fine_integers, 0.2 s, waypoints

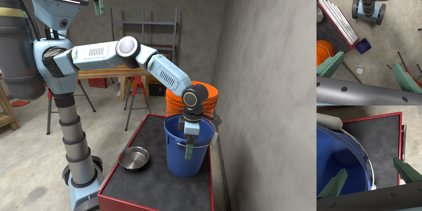R 382 -695 218, 0 -1 -100, -64 -77 0, 104. L 289 80 689, 0 0 -100, 0 100 0, 110. Camera 26 -1038 628, 47 76 -45, 86 -52 3
38156,-69462,21784,29501,-10625,31,10400,28896,7991,68920,-4,31414,-13,11000

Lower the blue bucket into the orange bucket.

38176,-69446,21872,29474,-10746,11,6603,28974,7957,68914,-9,31415,-19,11000
